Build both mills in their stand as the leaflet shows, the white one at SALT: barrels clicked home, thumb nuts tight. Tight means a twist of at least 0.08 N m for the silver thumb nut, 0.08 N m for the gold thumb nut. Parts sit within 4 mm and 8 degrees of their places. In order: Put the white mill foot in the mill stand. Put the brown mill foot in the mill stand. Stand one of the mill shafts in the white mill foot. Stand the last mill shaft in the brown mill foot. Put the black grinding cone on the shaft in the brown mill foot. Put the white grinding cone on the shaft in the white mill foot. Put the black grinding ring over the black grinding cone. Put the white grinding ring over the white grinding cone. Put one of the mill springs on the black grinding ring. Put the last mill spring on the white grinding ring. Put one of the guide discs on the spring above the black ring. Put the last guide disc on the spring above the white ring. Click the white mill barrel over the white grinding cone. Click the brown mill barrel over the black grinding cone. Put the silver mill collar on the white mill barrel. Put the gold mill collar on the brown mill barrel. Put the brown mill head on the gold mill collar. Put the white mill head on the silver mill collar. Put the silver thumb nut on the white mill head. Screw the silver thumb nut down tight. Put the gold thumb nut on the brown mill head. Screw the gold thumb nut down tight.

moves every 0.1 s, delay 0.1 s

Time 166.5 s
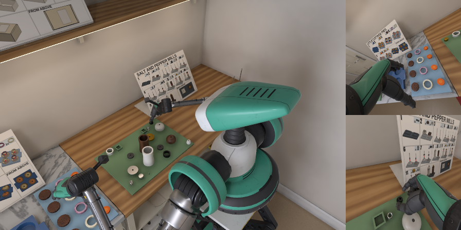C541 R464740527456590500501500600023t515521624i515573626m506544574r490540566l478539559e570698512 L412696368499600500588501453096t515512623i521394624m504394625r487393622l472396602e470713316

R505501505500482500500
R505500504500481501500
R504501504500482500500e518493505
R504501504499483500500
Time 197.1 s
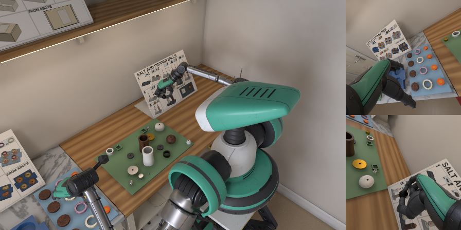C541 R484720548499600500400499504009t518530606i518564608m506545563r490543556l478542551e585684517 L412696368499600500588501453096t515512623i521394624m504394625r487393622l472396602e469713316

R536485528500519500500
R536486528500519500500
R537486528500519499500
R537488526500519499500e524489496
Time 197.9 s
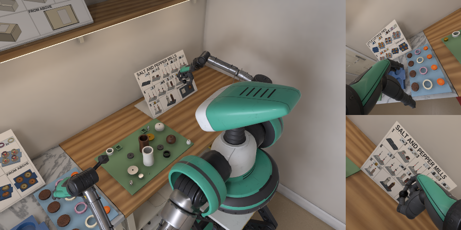C541 R516709571499600501418499557009t518530606i518564608m506545563r490543556l478542551e607679515 L412696368499600500588501453096t515512623i521394624m504394625r487393622l472396602e470713316

R539493523500519499500
R539494521501519500500
R540495520501520500500
R541497520500520499500
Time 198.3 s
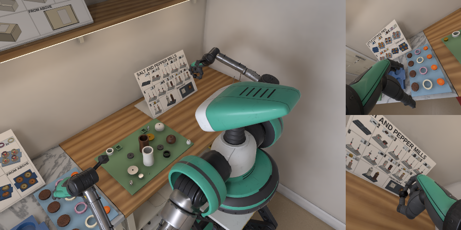C541 R532706581499600501437499578009t518530606i518564608m506545563r490543556l478542551e615677512 L412696368499600500588501453096t515512623i521394624m504394625r487393622l472396602e469713316

R541497519500519499500
R541498519500519500500
R542499518500520500500
R543501517501520500500
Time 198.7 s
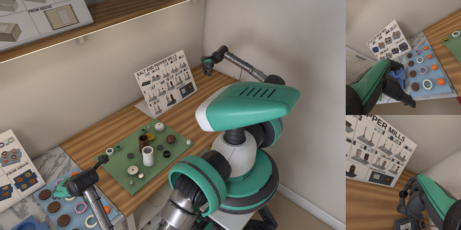C541 R547706588500600501458499591009t518530606i518564608m506545563r490543556l478542551e620676510 L412696368499600500588501453096t515512623i521394624m504394625r487393622l472396602e469713316

R543502515501519499500
R543502515500519499500
R543502515500519499500
R543503515500519500500
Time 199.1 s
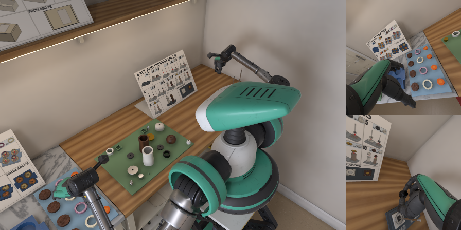C541 R568706596500600502489498599009t518530606i518564608m506545563r490543556l478542551e625676507 L412696368499600500588501453096t515512623i521394624m504394625r487393622l472396602e469713316

R543503515501520500500
R544503515501520499500
R543503515500519499500
R543503515500519499500
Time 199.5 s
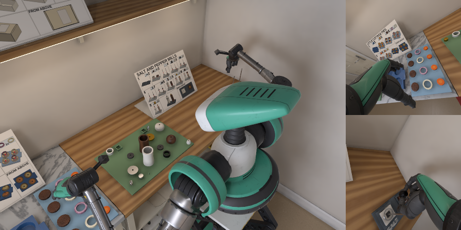C541 R586708603500600502518498598009t518530606i518563608m506545563r490543556l478542551e626676506 L412696368499600500588501453096t515512623i521394624m504394625r487393622l472396602e469713316

R543503515500519499500
R543503514501520499500
R540503514501519500500
R532502511500515500500e490496505
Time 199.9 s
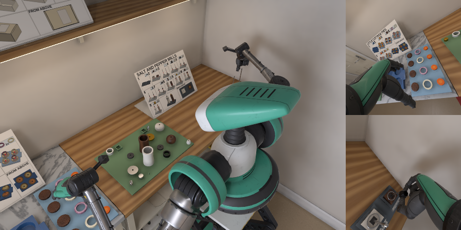C541 R604709609501600501545498589009t518530606i518564608m506545563r490543556l478542551e624676508 L412696368499600500588501453096t515512623i521394624m504394625r487393622l472396602e469713316

R522502507500510499500t499506498i502491496e491497505
R512500504501505499500
hold
hold
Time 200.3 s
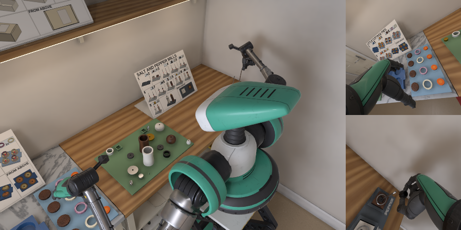C541 R614710613501600501559498581009t517529607i518563608m506545563r490543556l478542551e620676510 L412696368499600500588501453096t515512623i521394624m504394625r487393622l472396602e469713316

hold
hold
R496500503
R492501506
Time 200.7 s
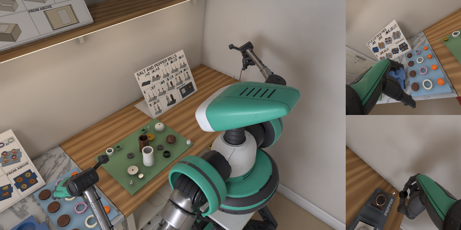C541 R615710613502600502559498581009t517529607i518563608m506545563r490543556l478542551e620676510 L412696368499600500588501453096t515512623i521394624m504394625r487393622l472396602e469713316

R489501507
R490502507
R494503504
R498504502
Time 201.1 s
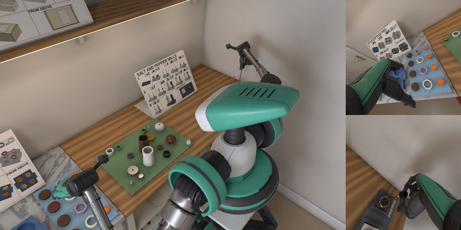C541 R610711616502600501558498581009t517529607i518563608m506545563r490543556l478542551e615676512 L412696368499600500588501453096t515512623i521394624m504394625r487393622l472396602e469713316

R501505500
R501507500
R501509500
R500510500
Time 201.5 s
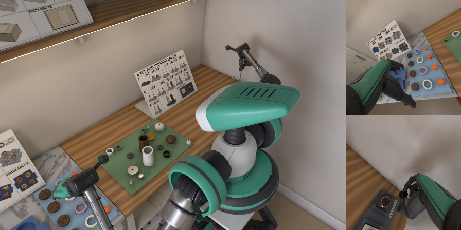C541 R611714616502600502559498581009t517529607i518563608m506545563r490543556l478542551e615677512 L412696368499600500588501453096t515512623i521394624m504394625r487393622l472396602e469713316

R500506499
R500502499
hold
hold
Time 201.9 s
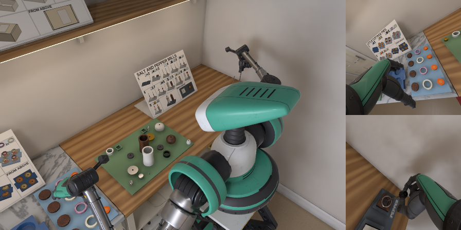C541 R611716616502600502559498581009t517529607i518563608m506545563r490543556l478542551e616677512 L412696368499600500588501453096t515512623i521394624m504394625r487393622l472396602e469713316

hold
R500505500502501503500t501507497
R501510499504501506500
R502512498507500510500
R502511499509500512500
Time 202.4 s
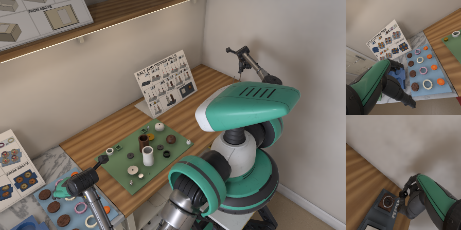C541 R610719616498600504559498580009t517529607i518563608m506545563r490543556l478542551e618678511 L412696368499600500588501453096t515512623i521394624m504394625r487393622l472396602e469713316

R501512499510500513500
R500514499510500514500
R501518499509500513500
R501521500507500510500
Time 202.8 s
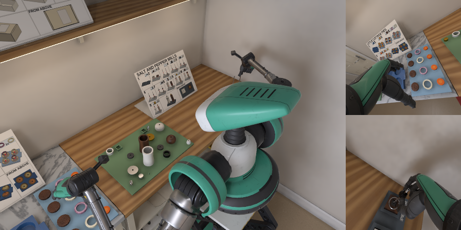C541 R610724616480596518560498580009t517529607i518563608m506545563r490543556l478542551e629678505 L412696368499600500588501453096t515512623i521394624m504394625r487393622l472396602e469713316

R500527500504500506500
R500533500502500503500
R500537500
R501535500
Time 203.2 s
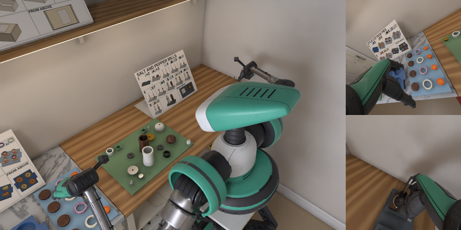C541 R610735616470592524560498580009t517529607i518563608m506545563r490543556l478542551e631678503 L412696368499600500588501453096t515512623i521394624m504394625r487393622l472396602e469713316

R500525500
R500514500
R500507500
R500505499
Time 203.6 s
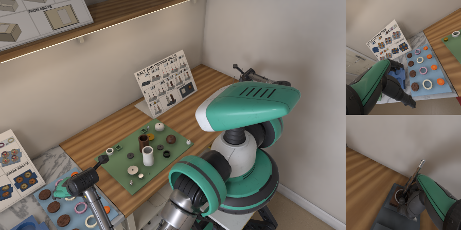C541 R610746616470592524560498580009t517529607i518563608m506545563r490543556l478542551e629681504 L412696368499600500588501453096t515512623i521394624m504394625r487393622l472396602e469713316

R500502500
hold
hold
hold
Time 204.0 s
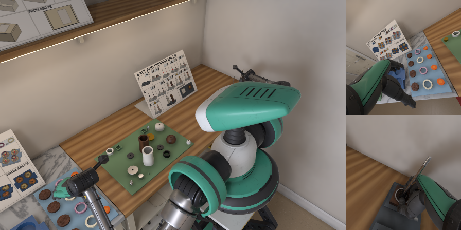C541 R610747616470592524560498580009t518529607i518563608m506545563r490543556l478542551e629681504 L412696368499600500588501453096t515512623i521394624m504394625r487393622l472396602e469713316

hold
Rt500503498i500496498
Rt501500500i500499500
Rt500499500i500501500
Rt499498500i500502500
Rt499497501i500503500
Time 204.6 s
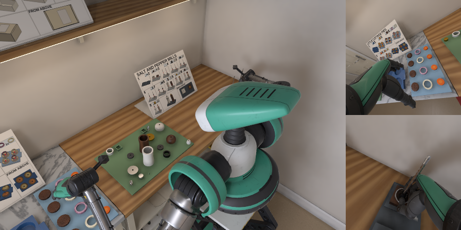C541 R610747616470592524560498580010t518529607i518564608m506545563r490543556l478542551e629681504 L412696368499600500588501453096t515512623i521394624m504394625r487393622l472396602e469713316

Rt499496501i500504500
Rt499492501i499508500m500499504r500498504l500499503
Rt499492501m500499507r500499503
Rt499492500i499503500m500499507r500498507l501498506
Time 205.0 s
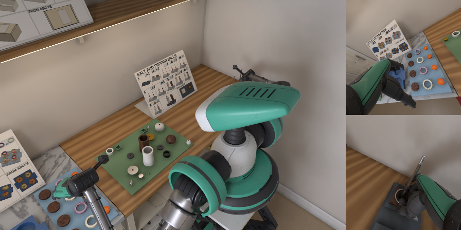C541 R610747616470592524560498580015t517526607i518568608m506544564r490543557l478541551e629681504 L412696368499600500588501453096t515512623i521394624m504394625r487393622l472396602e469713316

Rm500500506r500499504
R499494499t498494500m500500504r500500504l500500503
R499483499m500500503r500500502l500500502
R499467499t499498500r500499503l500500502
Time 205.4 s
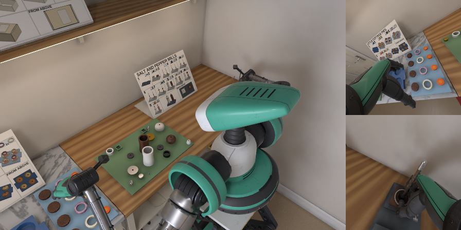C541 R610746616470592524560499580020t517522606i517571607m506543573r490541563l478539557e629681504 L413696369499600500588501453096t515512623i521394624m504394625r487393622l472396602e469713316

R500453499t500504500i500496499m500500499r500499501
R500446500t501501500i500499500m500500501r500499502
R500444500t500501500i500499500r500500501
R497444499t501502500i500502500m500500501
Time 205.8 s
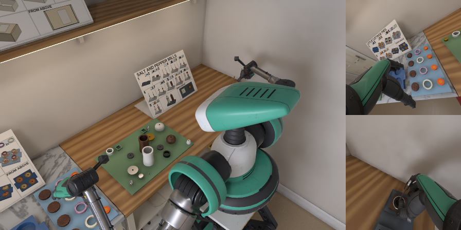C541 R610729616470592525560498580020t516521606i517569607m506543573r490540565l478539559e632677502 L412696368499600500588501453096t515512623i521394624m504394625r487393622l472396602e469713316

R494444496i500501500
R485449491499499499500
R473458484498499498500
R463473477498499497500
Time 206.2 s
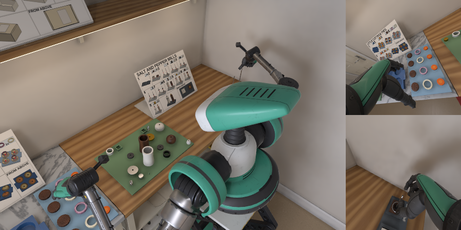C541 R607706614471593524560498580019t517523606i517571607m506543574r490540566l478539559e633675502 L412696368499600500588501453096t515512623i521394624m504394625r487393622l472396602e469713316

R456490473498499497500
R453503471497499497500
R452511470497498498500
R452515470497498498500
